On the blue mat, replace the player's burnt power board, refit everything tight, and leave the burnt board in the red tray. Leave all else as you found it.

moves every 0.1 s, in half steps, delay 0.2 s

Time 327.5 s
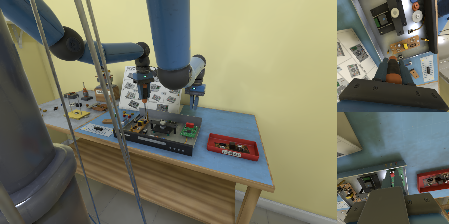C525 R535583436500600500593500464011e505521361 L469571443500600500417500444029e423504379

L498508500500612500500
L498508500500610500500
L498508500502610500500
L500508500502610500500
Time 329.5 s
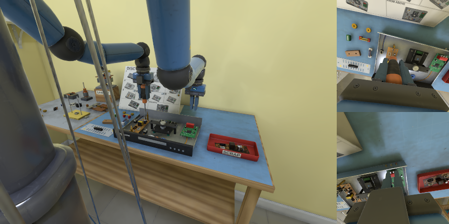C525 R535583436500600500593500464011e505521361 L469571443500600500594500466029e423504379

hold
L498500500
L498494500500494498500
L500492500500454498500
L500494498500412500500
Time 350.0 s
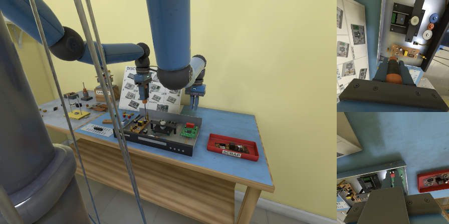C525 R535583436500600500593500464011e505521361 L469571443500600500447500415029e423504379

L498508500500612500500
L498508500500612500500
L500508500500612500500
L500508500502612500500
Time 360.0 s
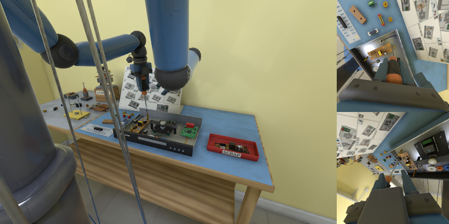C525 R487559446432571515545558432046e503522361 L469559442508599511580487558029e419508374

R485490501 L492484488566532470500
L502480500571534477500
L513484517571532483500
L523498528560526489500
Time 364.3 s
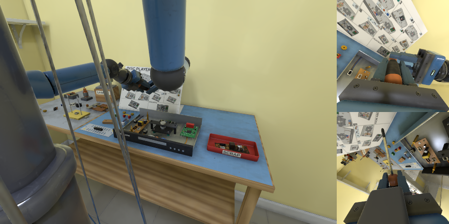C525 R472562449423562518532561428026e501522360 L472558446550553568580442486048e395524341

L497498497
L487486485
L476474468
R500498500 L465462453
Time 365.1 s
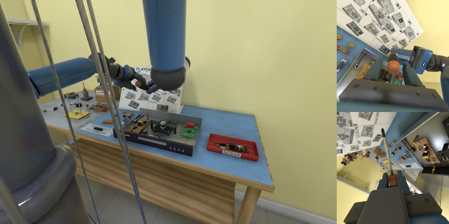C525 R473562449424562518531560426026e501522360 L462549435550553568580442486056e386525328

R608520475463532482500 L414432510
R617530473462536479500 L443428543
R619538471462538477500 L479434565
R621544472462540477500 L520474556
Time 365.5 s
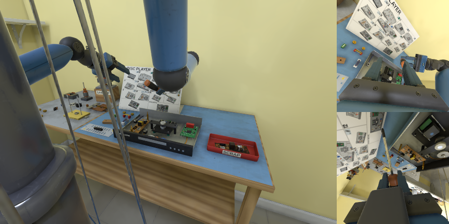C525 R489563445433573517522541412026e503522360 L446537431551553568580442486056e384524321

R619546471464542476500 L551520528
R618546469468542477500 L566558488
R618546467473544475500 L568578460
R616546466475544474500 L558574451
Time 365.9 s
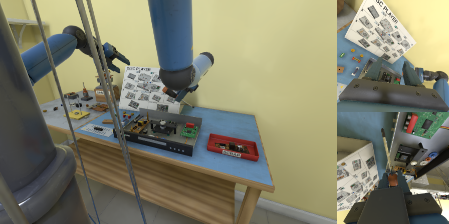C525 R515572439451587512498513401026e507521360 L449532442550554568580442486056e389525332

R616548468477546472500 L542556460
R617550473479546473500 L521530480
R615552472481546473500 L507510495
R614554474484548472500
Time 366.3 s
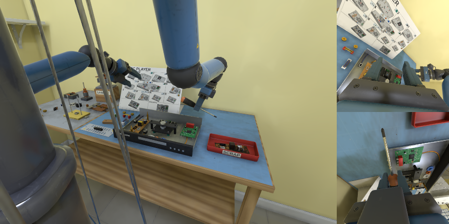C525 R541582432471595508466497406026e513520362 L461546433550553568580442486056e386525329

R608554473488546473500
R589546477491536477500
R563536483494526482500
R532520493498514489500
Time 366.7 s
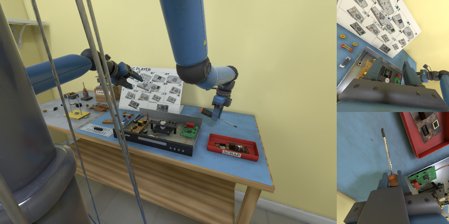C525 R568595426494600501432497427026e521516367 L462548433550553568580442486056e386525329

R509506498
R500500500500502498500
hold
hold
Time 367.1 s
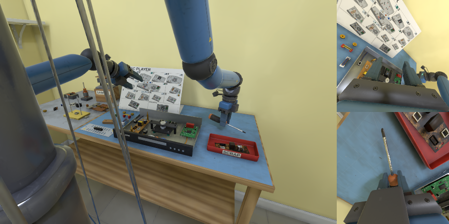C525 R574599424500600500426500433026e523515368 L463548433550553568580442486056e386525329

hold
hold
hold
hold
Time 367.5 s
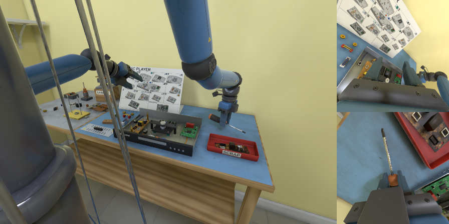C525 R574599424500600500425500434026e523516368 L462548433550553568580442486056e386525329

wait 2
R500512500
R500528500
R500536500500498500500
R500534502
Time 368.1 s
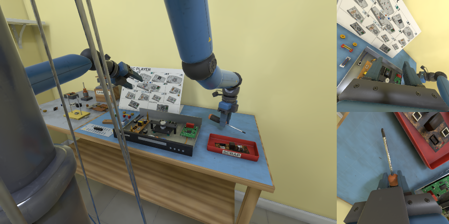C525 R574601424500600500425500434026e524515369 L462548433550553568580442486056e386525329

R500524500
R500510500
R500504500
hold
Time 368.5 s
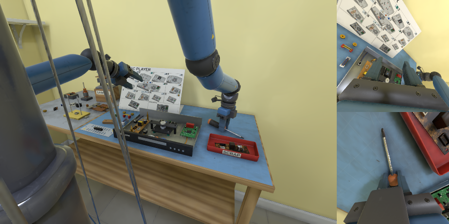C525 R574608424500600500426500433026e526513371 L462548433550553568580442486056e386525329

hold
hold
R500498500500500500520
hold
hold
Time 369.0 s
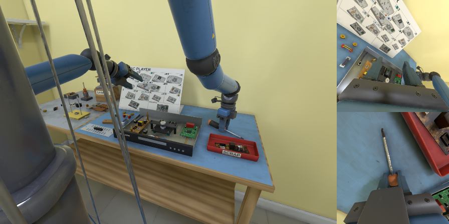C525 R574608424500600500426500433026e526513372 L462548433550553568580442486056e386525329

hold
hold
hold
R500494500
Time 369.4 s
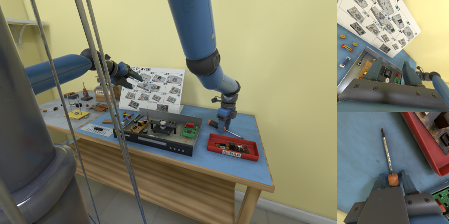C525 R574608424500600500426500433046e526513372 L462548433550553568580442486056e386525329

R500482500
R500466500
R498448498
R500440498
R500450500
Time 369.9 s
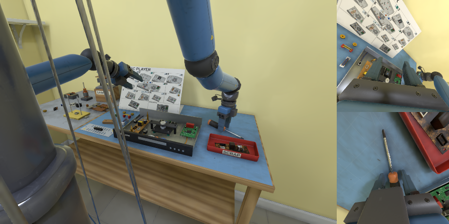C525 R574604424500600500426500433046e524514370 L462548433550553568580442486056e386525329

R500468500
R500486500
hold
hold
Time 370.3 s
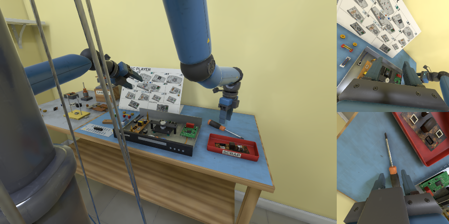C525 R574594424500600500426500433046e522516367 L462548433550553568580442486056e386525329

hold
B500500499
B501500491
B503499477
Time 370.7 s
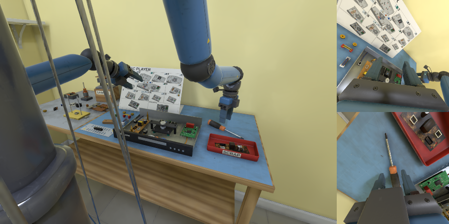C525 R574593424500600500426500433046e522516366 L463548433550553568580442486056e386525329

B506498461
B508497448
B509497438
B509496433
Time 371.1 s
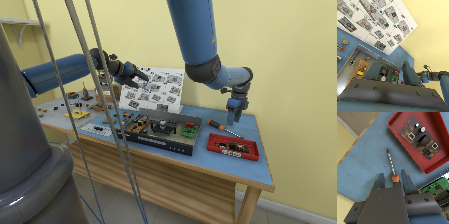C525 R585593412500600500419500442046e527516360 L475548432558553562578442477056e389525337

B509496433
B508497436
B507498444
B506498455
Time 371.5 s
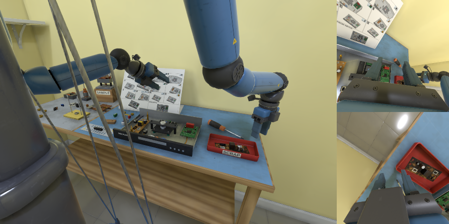C525 R602593388500600500410500457046e535516350 L498548429568553551573442464056e394525348

B504498470
B502499486
hold
hold
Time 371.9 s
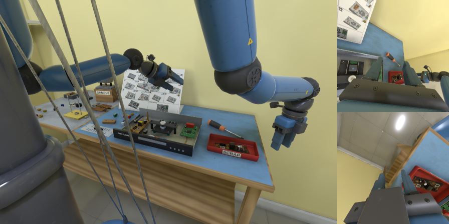C525 R611594371500600500405500468046e539516339 L512548423573553542568442455056e400525358

hold
hold
R500500500
hold
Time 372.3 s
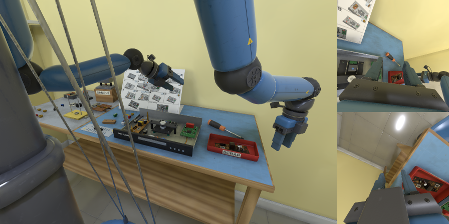C525 R610593371500600500405500468046e539516339 L511548423573553542568442455056e400525358

hold
hold
hold
L487500522489486495466
L475502548475470492500
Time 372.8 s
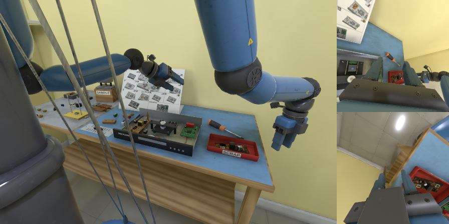C525 R610593371500600500405500468046e539516339 L512548423573553542568442455056e400525358

L462506571462456487500
L450512587454446484500
L439520591452438483500
L434526586452436483500
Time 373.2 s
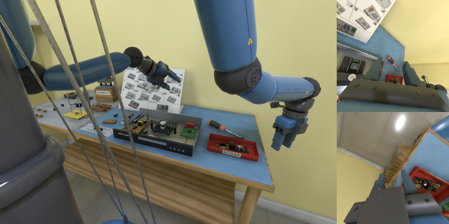C525 R610593371500600500405500468046e539516339 L506548432568557547571432480056e402525359

L427532578452434483500
L422536573454434484500
L416544565456434486500
L413546559456432486500
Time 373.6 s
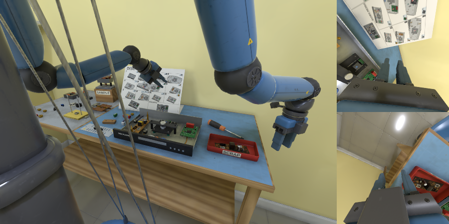C525 R610593371500600500405500468046e539516339 L490555453550568553552427545022e407524364

L411550550458432487500
L411554542460430487500
L407558531459430489500
L405558524461430491500
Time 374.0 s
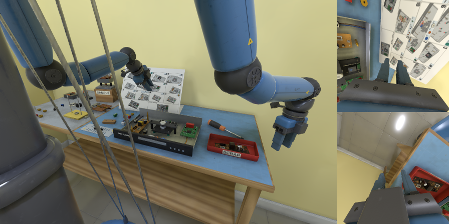C525 R610593371500600500405500468046e539516339 L471566465532581549511445583022e409524370

L403562513461428491500
L405562503462428494500
L403562493462428496500
L405560487464428498500
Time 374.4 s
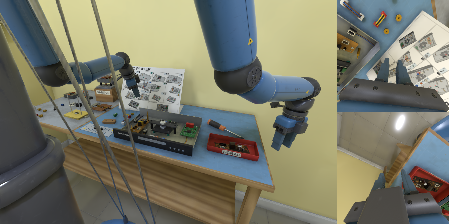C525 R610593371500600500405500468046e539516339 L450579469515592535459473587022e410523376

L407560475463428500500
L413556468465430502500
L429546468470442504500
L449532472479458503500
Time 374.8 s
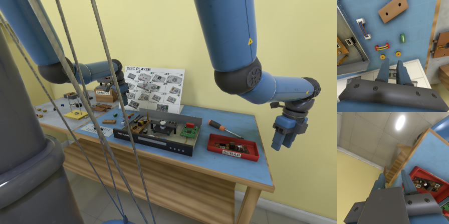C525 R610593371500600500405500468046e539516339 L432591466505599516422493562022e409522380

L473516484489476504500
hold
L500498500500500500500
hold
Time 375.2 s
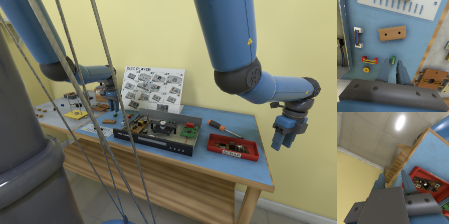C525 R610593371500600500405500468046e539516339 L420599461500600500406500534022e407521384

L500500500
hold
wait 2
L500510502
L499522504500502500500
